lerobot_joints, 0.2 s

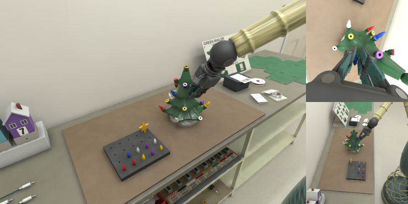R joints 155 27 39 125 -77 -45 -7, 660 -87 1059, 49 4 -87, 87 -8 49, 16. Torso joints 522. Base. Camera 126 377 1466, 76 -37 -54, -47 -88 -5
{"j1.pos": 155.0, "j2.pos": 27.4, "j3.pos": 38.9, "j4.pos": 125.1, "j5.pos": -77.5, "j6.pos": -44.9, "j7.pos": -7.1, "grip.pos": 14, "t1.pos": 522.4, "forward.pos": 0.0, "left.pos": 0.0, "turn_left.pos": 0.0}

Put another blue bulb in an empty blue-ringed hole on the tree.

{"j1.pos": 155.0, "j2.pos": 27.3, "j3.pos": 38.9, "j4.pos": 125.1, "j5.pos": -77.5, "j6.pos": -44.9, "j7.pos": -7.1, "grip.pos": 22, "t1.pos": 522.4, "forward.pos": 0.1, "left.pos": 0.0, "turn_left.pos": 0.0}
